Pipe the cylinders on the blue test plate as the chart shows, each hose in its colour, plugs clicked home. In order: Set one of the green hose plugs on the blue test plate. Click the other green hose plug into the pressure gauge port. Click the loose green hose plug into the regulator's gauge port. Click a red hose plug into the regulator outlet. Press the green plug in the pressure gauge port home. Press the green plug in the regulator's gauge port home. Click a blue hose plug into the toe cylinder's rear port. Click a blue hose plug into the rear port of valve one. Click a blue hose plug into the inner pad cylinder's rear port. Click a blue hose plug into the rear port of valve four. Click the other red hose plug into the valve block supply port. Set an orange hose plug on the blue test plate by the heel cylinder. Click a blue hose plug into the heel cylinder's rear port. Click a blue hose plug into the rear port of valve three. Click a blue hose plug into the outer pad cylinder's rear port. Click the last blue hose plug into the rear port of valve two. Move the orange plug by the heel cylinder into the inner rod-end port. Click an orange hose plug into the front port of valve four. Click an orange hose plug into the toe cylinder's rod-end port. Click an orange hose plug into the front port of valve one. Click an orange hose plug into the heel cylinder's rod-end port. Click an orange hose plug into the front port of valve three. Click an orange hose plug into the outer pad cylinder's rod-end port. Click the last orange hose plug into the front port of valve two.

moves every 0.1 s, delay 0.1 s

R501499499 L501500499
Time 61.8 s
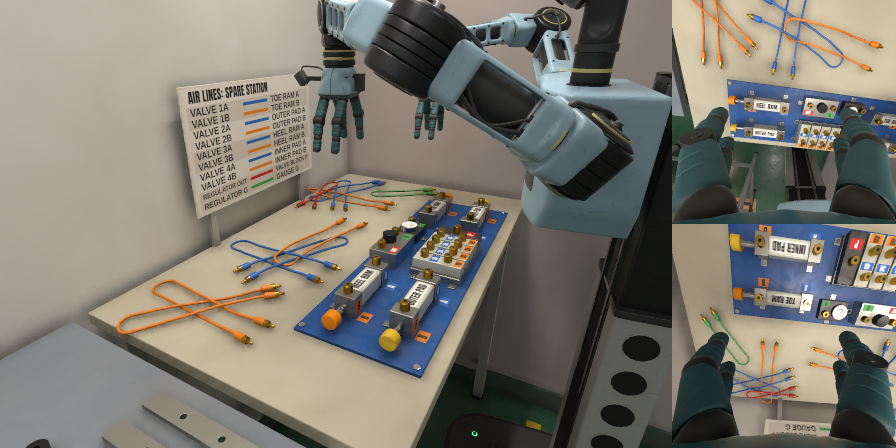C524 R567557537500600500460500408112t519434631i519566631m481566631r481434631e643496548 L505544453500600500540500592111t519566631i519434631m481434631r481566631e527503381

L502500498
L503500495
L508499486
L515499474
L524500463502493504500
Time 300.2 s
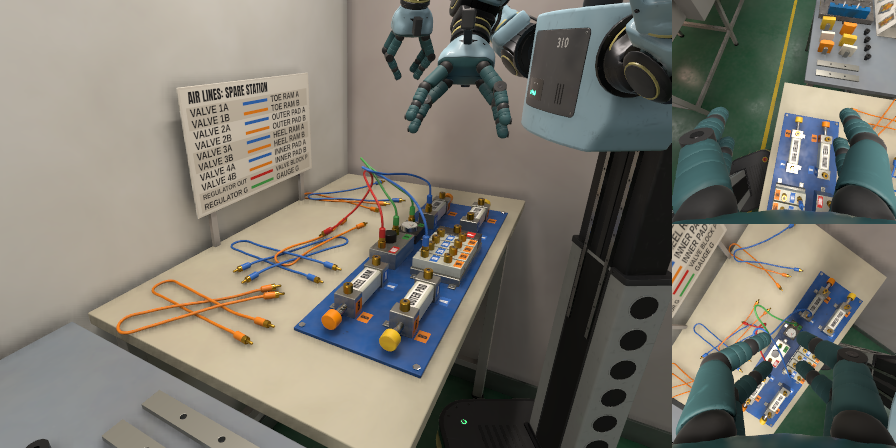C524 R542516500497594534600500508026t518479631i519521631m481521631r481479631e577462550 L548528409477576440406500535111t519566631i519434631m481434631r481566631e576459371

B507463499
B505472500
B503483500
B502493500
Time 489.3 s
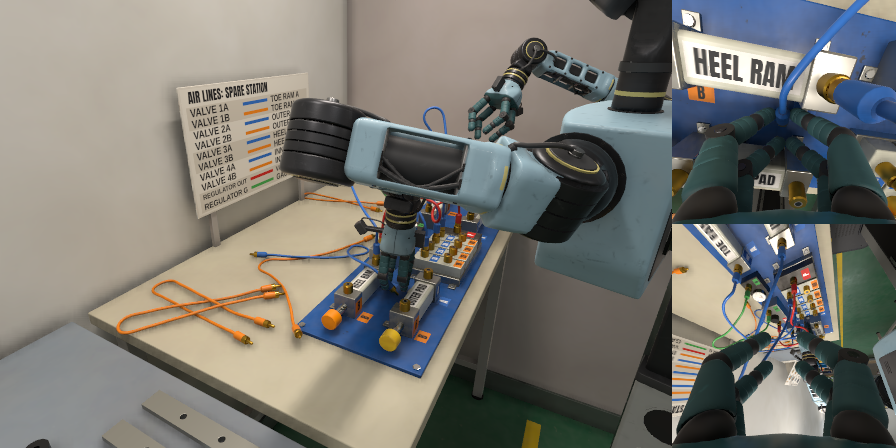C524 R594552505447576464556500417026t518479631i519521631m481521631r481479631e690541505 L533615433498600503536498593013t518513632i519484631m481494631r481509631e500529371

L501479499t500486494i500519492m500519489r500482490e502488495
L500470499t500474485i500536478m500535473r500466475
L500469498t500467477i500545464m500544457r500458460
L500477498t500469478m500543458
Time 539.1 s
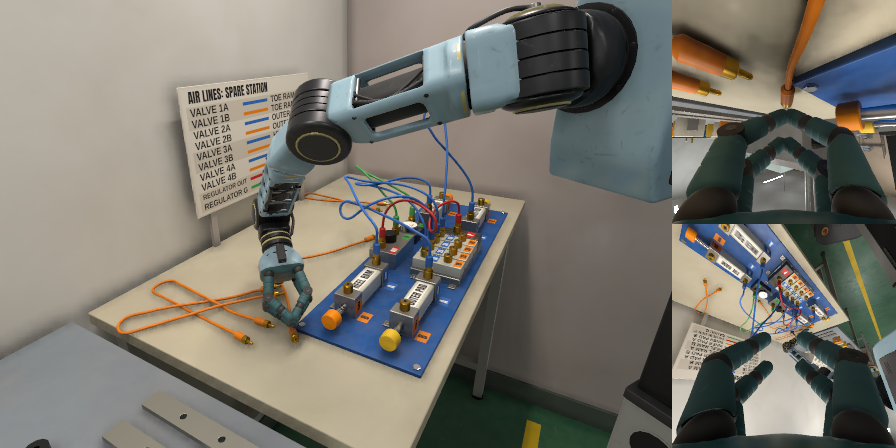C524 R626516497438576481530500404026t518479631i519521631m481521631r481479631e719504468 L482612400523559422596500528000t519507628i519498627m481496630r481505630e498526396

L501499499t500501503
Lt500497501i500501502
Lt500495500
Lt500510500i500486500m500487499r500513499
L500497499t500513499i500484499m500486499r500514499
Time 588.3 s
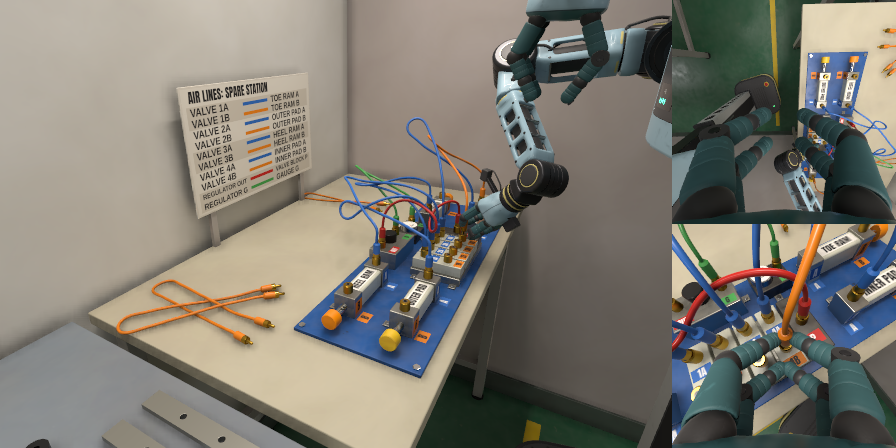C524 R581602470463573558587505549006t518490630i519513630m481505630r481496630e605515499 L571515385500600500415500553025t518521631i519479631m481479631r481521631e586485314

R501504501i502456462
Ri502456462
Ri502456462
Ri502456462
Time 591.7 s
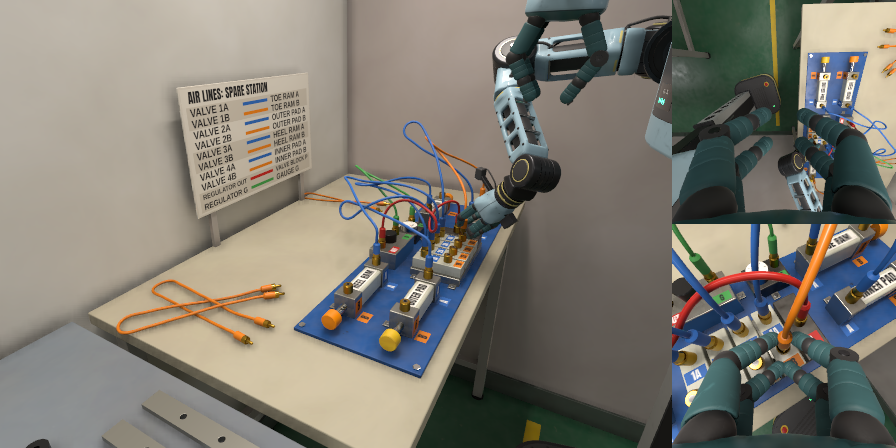C524 R581602472468577556587500550009t518489631i519513631m481505630r481495630e606513501 L571516385500600500415500553025t518521631i519479631m481479631r481521631e586485314

hold
Rr500539463
Rt500532479m500461463
R501500500502500500500
R500501499506500498500
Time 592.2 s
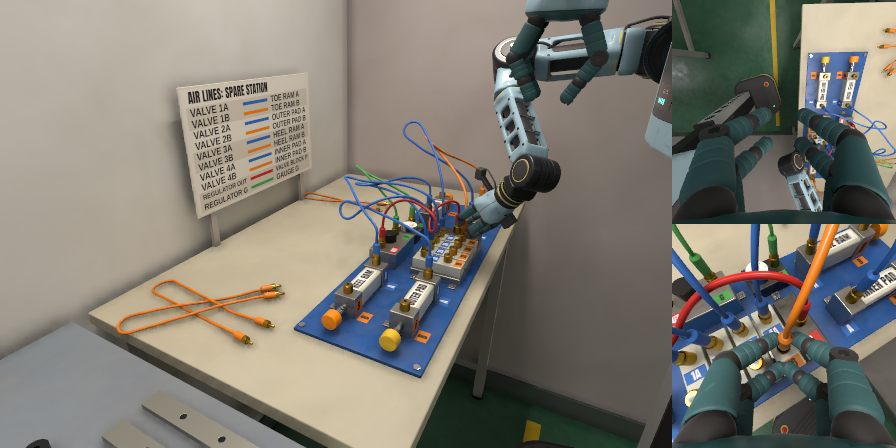C524 R581602472468577556587500550007t518490630i519513631m481505630r481496630e606514501 L571516385500600500415500553025t518521631i519479631m481479631r481521631e586485314

R500502499507500498500
R500504499505500498500
R501505500
R501507501
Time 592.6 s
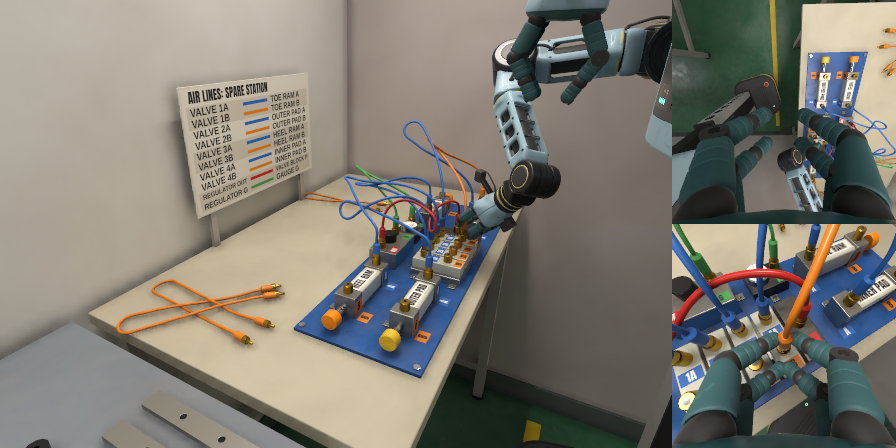C524 R581603471470573561587495549007t518490630i519513631m481505630r481496630e605515498 L571515385500600500415500553025t518521631i519479631m481479631r481521631e586485314

R501508501
R501510501
R501510501
R501510501
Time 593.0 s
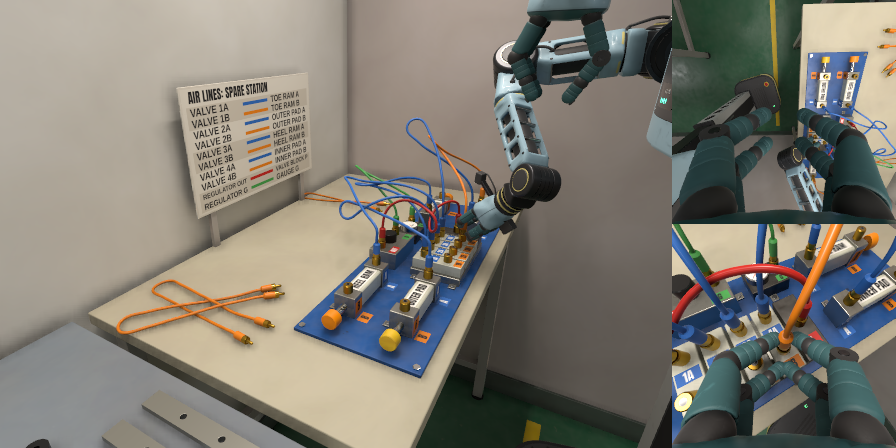C524 R581604471470573562587495549007t519490630i519513631m481505630r481496630e604516497 L571515385500600500415500553025t518521631i519479631m481479631r481521631e586485314

R501507501
R501507501
R501505502
R501502502
R501501502e500497501
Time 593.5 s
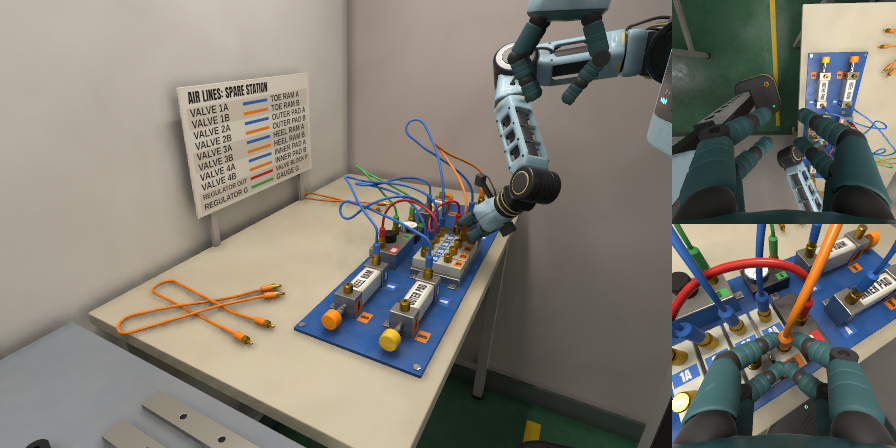C524 R581605471469572562587495549007t519490630i519513631m481505630r481496630e604517496 L571516385500600500415500553025t518521631i519479631m481479631r481521631e586485315

Re500497501
hold
hold
R501501501t500525485i500461473m500467474r500533474
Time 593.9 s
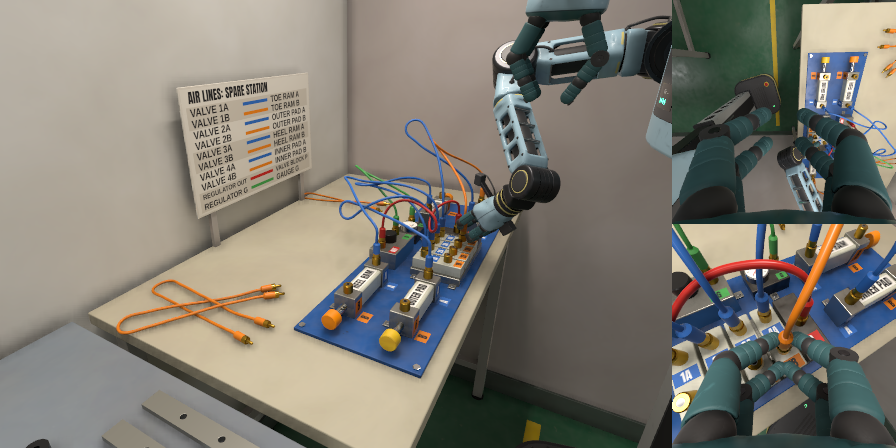C524 R581604471470573561587494549007t519490630i519513631m481505630r481496630e604516496 L571516385500600500415500553025t518521631i519479631m481479631r481521631e586485315

Rt500509496i500485494m500487493r500513493
R501500501t500499500i500501500m500501500r500499500
Rt500497500i500503500m500503500r500497500
R502500500t500495500i500505500m500505500r500495500
R504499496t500489500i500509499m500512500r500487500
R510493486500500500500m500512500
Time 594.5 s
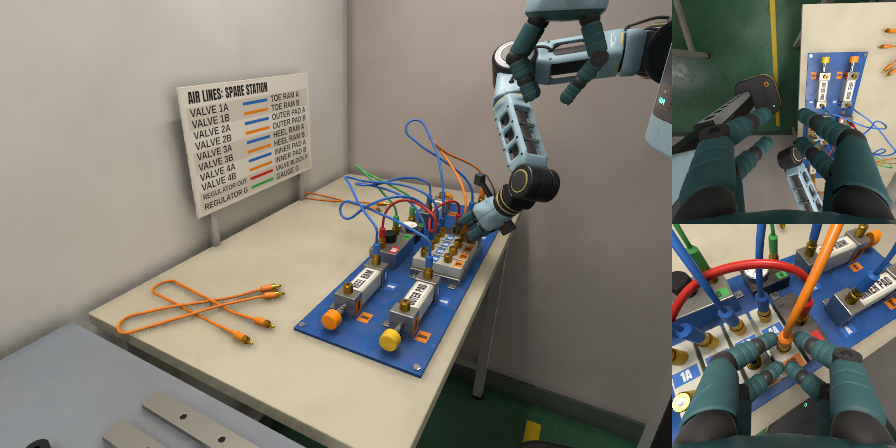C524 R581604471470573561587494549016t519485630i519518632m481509630r481491630e604516496 L571516385500600500415500553025t518521631i519479631m481479631r481521631e586485314

R515483475t500495501i500503500m500510501r500490501
R520464466498500499500i500499500
R523445463496500498500
R519427470492500497500m500502500r500498500e500455504 Le499500502
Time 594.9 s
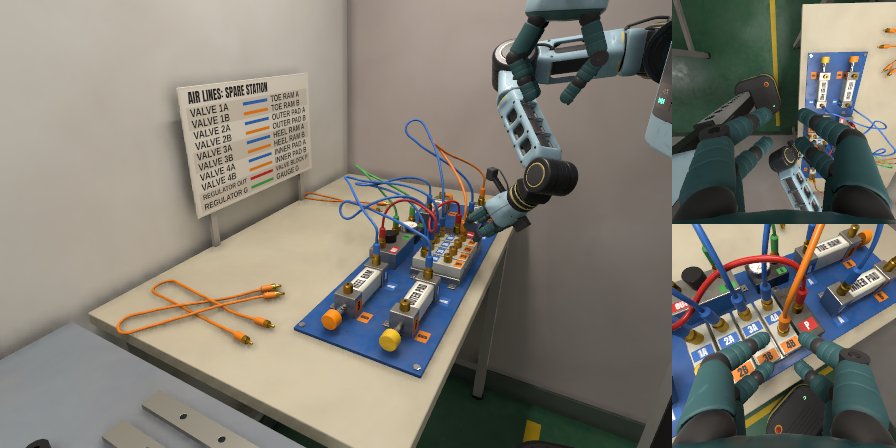C524 R585597463470574560587495550028t519478631i519522631m481520631r481480631e603515493 L571515385500600500415500553025t518521631i519479631m481479631r481521631e586485314

R514417480489501496500m500501500e507443516
R508411491486501494500e518431527
R504409497485501493500e528434535
R502407500484501493500e535445539
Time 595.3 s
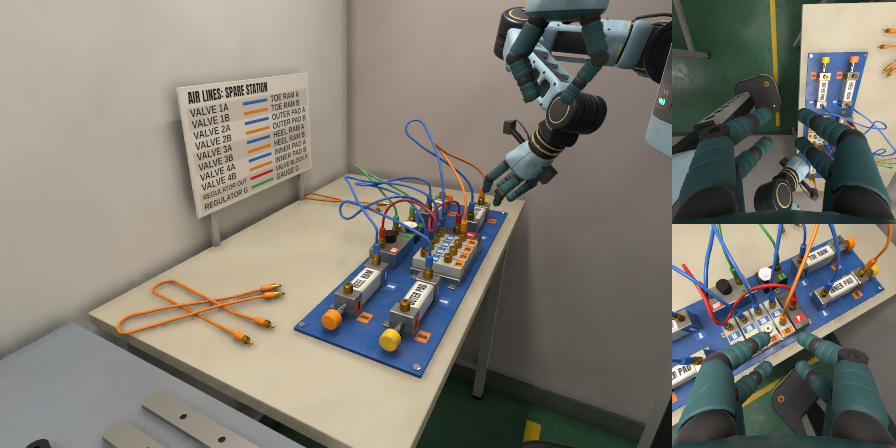C524 R589571456474583550587497550026t519479631i519521631m481521631r481479631e605498497 L571516385500600500415500553025t518521631i519479631m481479631r481521631e586485314

R502408501484501493500e537458537
R502414501486501494500
R501424502488500495500e530472521
R501442502492500496500e524473511
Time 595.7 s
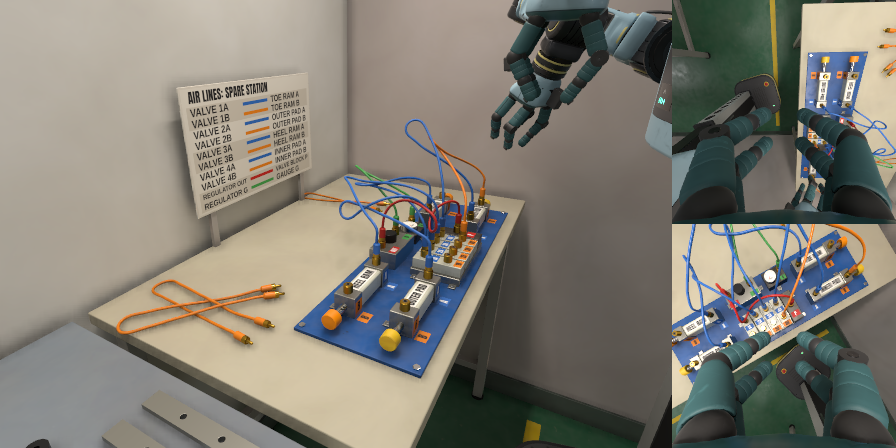C524 R590542455481592534587500549026t519479631i519521631m481521631r481479631e616482509 L571515385500600500415500553025t518521631i519479631m481479631r481521631e586485314

R501460501495500497500e518478505
R501477500
hold
hold
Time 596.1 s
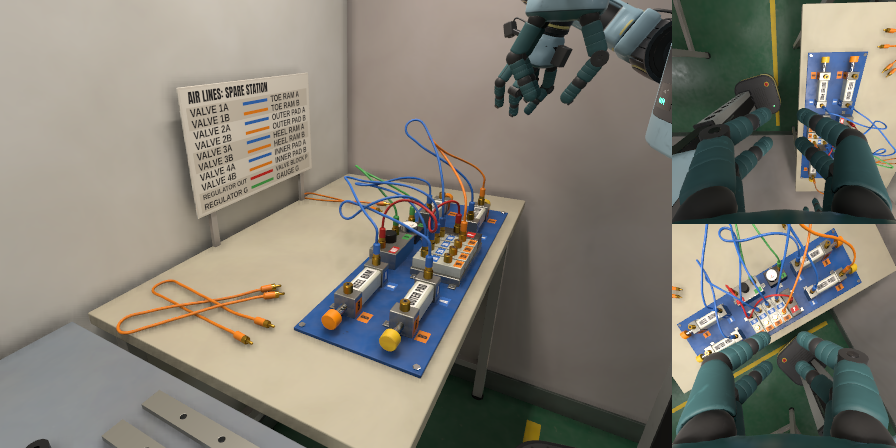C524 R590529455483594529587500550026t519479631i519521631m481521631r481479631e623475512 L571516385500600500415500553025t518521631i519479631m481479631r481521631e586485314

hold
hold
hold
B504499500
B511497500
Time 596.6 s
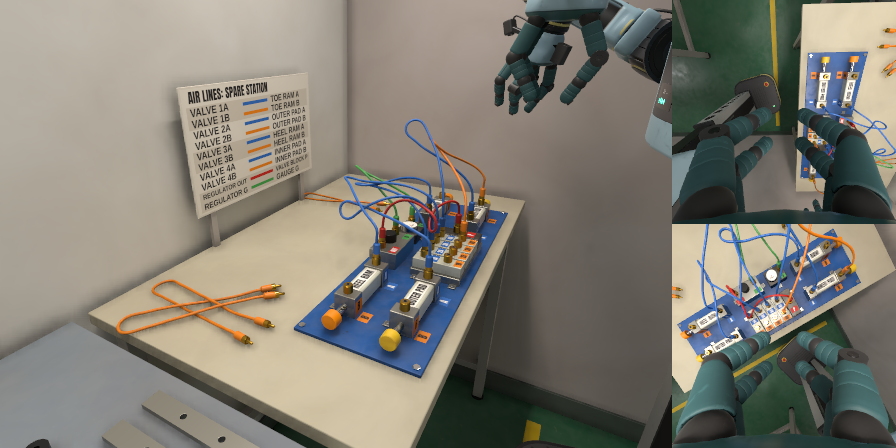C524 R590528455484594529587500549026t519479631i519521631m481521631r481479631e623474512 L571515385500600500415500553025t518521631i519479631m481479631r481521631e586485314

B520494500
B528492500
B535490500
B541488500
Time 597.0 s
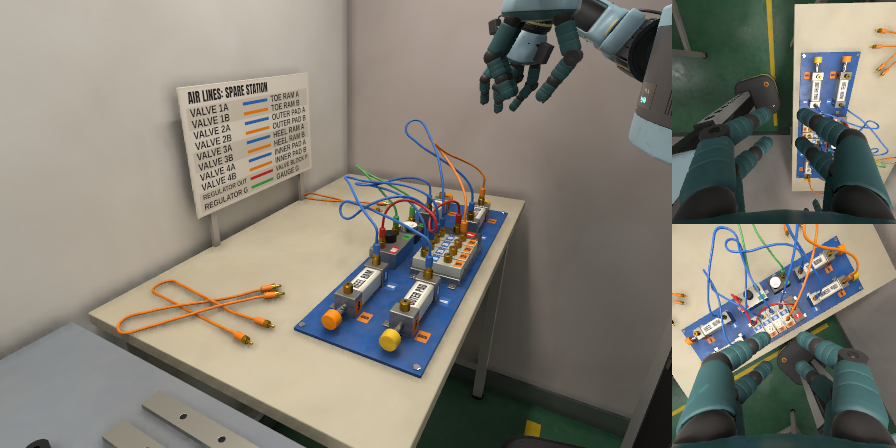C524 R582528460484594529587500550026t519479631i519521631m481521631r481479631e616475516 L563515390500600500415500553025t518521631i519479631m481479631r481521631e579485319

B546486500
B550485501
B552485501
B554484500
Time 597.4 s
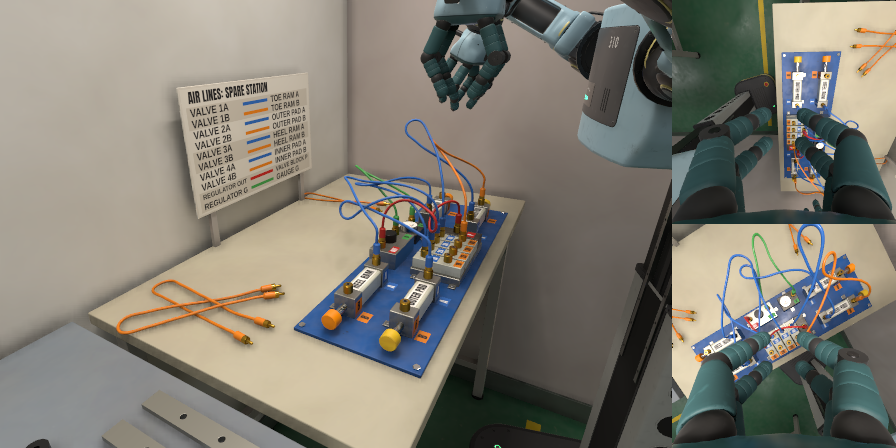C524 R564528472484594529587500550026t519479631i519521631m481521631r481479631e599475527 L545516401500600500415500553025t518521631i519479631m481479631r481521631e562485329

B554484500
B554484500
B551485500
B548486500
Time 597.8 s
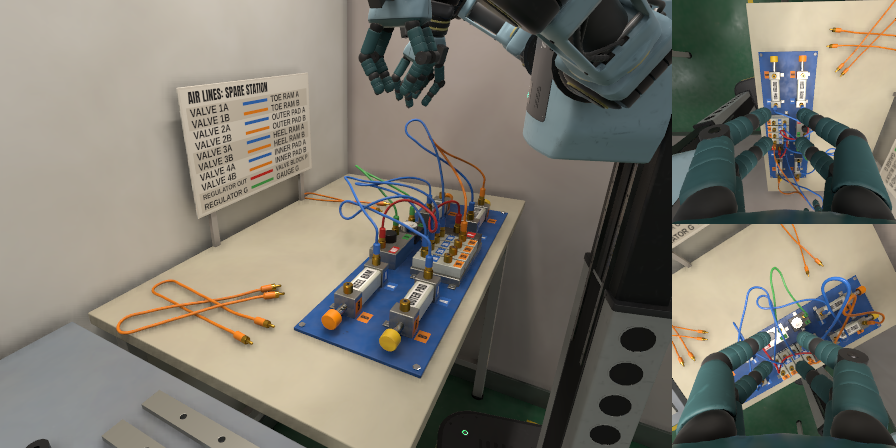C524 R543529485484594529587500550026t519479631i519521631m481521631r481479631e579474540 L524516414500600500415500553025t518521631i519479631m481479631r481521631e542485342

B543487500
B537489500
B530491500
B523493500
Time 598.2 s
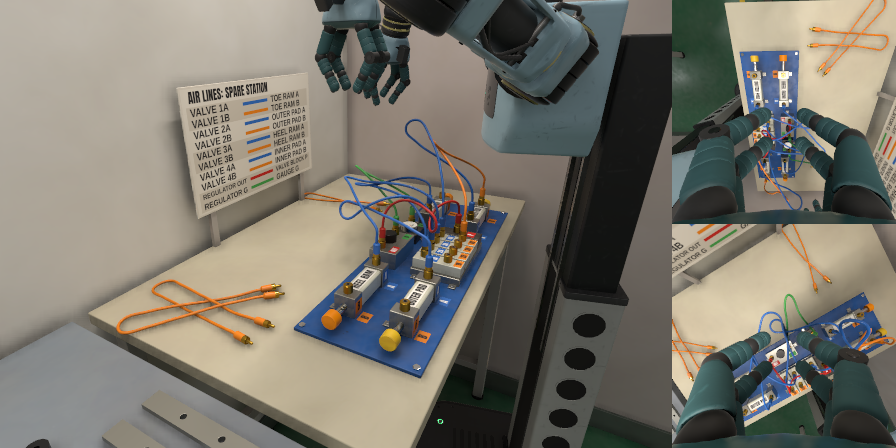C524 R527529495484594529587500550026t519479631i519521631m481521631r481479631e562474550 L508516424500600500415500553025t518521631i519479631m481479631r481521631e526485353

B516496500
hold
hold
hold
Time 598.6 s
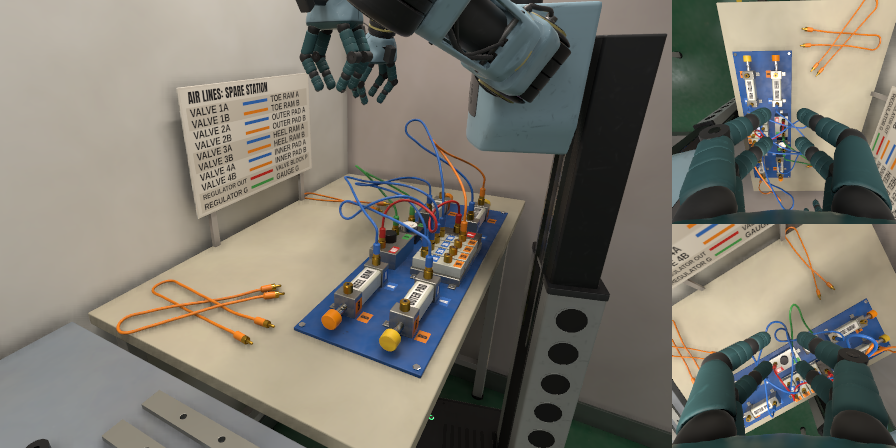C524 R522529498484594529587500550026t519479631i519521631m481521631r481479631e556474554 L503516427500600500415500553025t518521631i519479631m481479631r481521631e519485356

hold
hold
hold
R501500508499499499500
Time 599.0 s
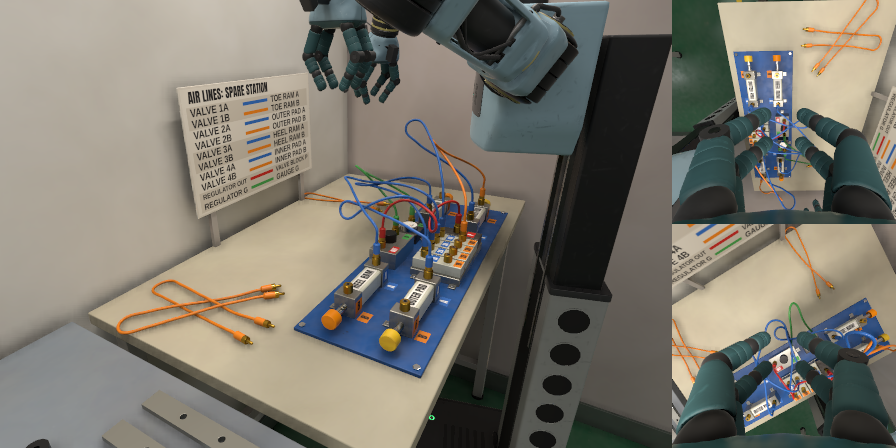C524 R523528497484594529587500550026t519479631i519521631m481521631r481479631e556474554 L504515427500600500415500553025t518521631i519479631m481479631r481521631e519485356

R505499516498498499500
R510498533495496497500
R513498549492493496500
R515497567489490493500
